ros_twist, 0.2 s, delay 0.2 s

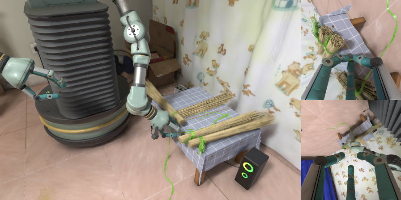R 449 -120 529, 13 76 -64, -40 63 67, 36, tips 0 -26 147, 22 13 147, -22 13 147. L 570 284 246, 33 64 -69, -10 -71 -70, 11, tips 0 15 146, 11 -6 145, -11 -7 145. Camera 1063 -102 834, -74 38 -56, 47 88 -2

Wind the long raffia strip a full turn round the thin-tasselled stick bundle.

right_twist: {linear: {x: 0.000, y: 0.000, z: 0.000}, angular: {x: 0.00, y: 0.00, z: 0.00}}
right_gripper: {position: 0.036}
right_thumb: {thumb_x: 0.000, thumb_y: 0.000, thumb_z: 0.000}
right_index: {index_x: 0.000, index_y: 0.000, index_z: 0.000}
right_middle: {middle_x: 0.000, middle_y: 0.000, middle_z: 0.000}
left_twist: {linear: {x: 0.000, y: 0.000, z: 0.000}, angular: {x: 0.00, y: 0.00, z: 0.00}}
left_gripper: {position: 0.016}
left_thumb: {thumb_x: 0.000, thumb_y: 0.000, thumb_z: 0.000}
left_index: {index_x: 0.000, index_y: 0.000, index_z: 0.000}
left_middle: {middle_x: 0.000, middle_y: 0.000, middle_z: 0.000}
